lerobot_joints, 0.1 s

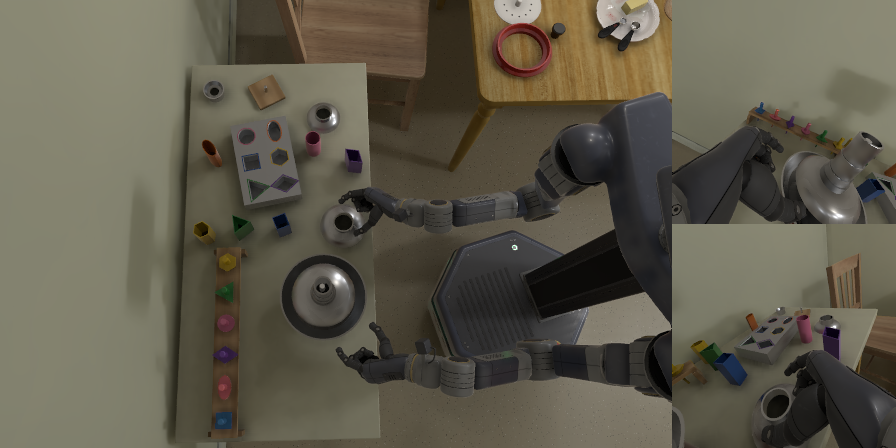R joints -14 -3 18 109 146 56 -76, 509 -325 67, 78 9 -62, 11 -99 -1, 52, tips 15 1 124, 15 93 125, 6 43 74, -10 40 66, -22 39 60. L joints -24 31 12 95 12 -66 49, 599 -19 197, 25 -77 -58, -95 -31 0, 51, tips 15 -2 125, 15 -92 125, 6 -43 74, -10 -40 66, -21 -39 60. Torso joints 523. Base. Camera 675 33 1499, -8 -24 -97, -95 31 1
{"right_j1.pos": -14.0, "right_j2.pos": -3.4, "right_j3.pos": 18.3, "right_j4.pos": 109.2, "right_j5.pos": 146.1, "right_j6.pos": 56.2, "right_j7.pos": -75.7, "right_grip.pos": 54, "right_thumb_x.pos": 15.5, "right_thumb_y.pos": 0.9, "right_thumb_z.pos": 124.3, "right_index_x.pos": 15.3, "right_index_y.pos": 92.9, "right_index_z.pos": 125.3, "right_middle_x.pos": 6.1, "right_middle_y.pos": 43.4, "right_middle_z.pos": 74.5, "right_ring_x.pos": -9.9, "right_ring_y.pos": 40.2, "right_ring_z.pos": 66.2, "right_little_x.pos": -21.7, "right_little_y.pos": 38.9, "right_little_z.pos": 60.0, "left_j1.pos": -24.4, "left_j2.pos": 31.2, "left_j3.pos": 12.5, "left_j4.pos": 95.2, "left_j5.pos": 11.7, "left_j6.pos": -66.1, "left_j7.pos": 48.9, "left_grip.pos": 53, "left_thumb_x.pos": 14.7, "left_thumb_y.pos": -1.6, "left_thumb_z.pos": 124.6, "left_index_x.pos": 14.9, "left_index_y.pos": -91.8, "left_index_z.pos": 125.3, "left_middle_x.pos": 6.0, "left_middle_y.pos": -43.4, "left_middle_z.pos": 74.2, "left_ring_x.pos": -9.8, "left_ring_y.pos": -39.7, "left_ring_z.pos": 66.4, "left_little_x.pos": -21.2, "left_little_y.pos": -39.0, "left_little_z.pos": 59.6, "t1.pos": 522.6, "forward.pos": 0.0, "left.pos": 0.0, "turn_left.pos": 0.0}

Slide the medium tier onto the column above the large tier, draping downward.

{"right_j1.pos": -14.0, "right_j2.pos": -2.8, "right_j3.pos": 18.1, "right_j4.pos": 105.4, "right_j5.pos": 144.4, "right_j6.pos": 53.5, "right_j7.pos": -73.2, "right_grip.pos": 47, "right_thumb_x.pos": 15.5, "right_thumb_y.pos": 5.9, "right_thumb_z.pos": 124.3, "right_index_x.pos": 15.3, "right_index_y.pos": 86.9, "right_index_z.pos": 125.3, "right_middle_x.pos": 6.1, "right_middle_y.pos": 43.4, "right_middle_z.pos": 74.6, "right_ring_x.pos": -9.9, "right_ring_y.pos": 40.2, "right_ring_z.pos": 66.3, "right_little_x.pos": -21.5, "right_little_y.pos": 38.9, "right_little_z.pos": 60.0, "left_j1.pos": -24.4, "left_j2.pos": 31.2, "left_j3.pos": 12.5, "left_j4.pos": 95.2, "left_j5.pos": 11.7, "left_j6.pos": -66.1, "left_j7.pos": 48.9, "left_grip.pos": 53, "left_thumb_x.pos": 14.8, "left_thumb_y.pos": -1.9, "left_thumb_z.pos": 124.6, "left_index_x.pos": 14.1, "left_index_y.pos": -92.0, "left_index_z.pos": 125.2, "left_middle_x.pos": 6.0, "left_middle_y.pos": -43.4, "left_middle_z.pos": 74.3, "left_ring_x.pos": -9.8, "left_ring_y.pos": -39.8, "left_ring_z.pos": 66.6, "left_little_x.pos": -21.1, "left_little_y.pos": -39.4, "left_little_z.pos": 59.0, "t1.pos": 522.6, "forward.pos": 0.0, "left.pos": 0.0, "turn_left.pos": 0.0}
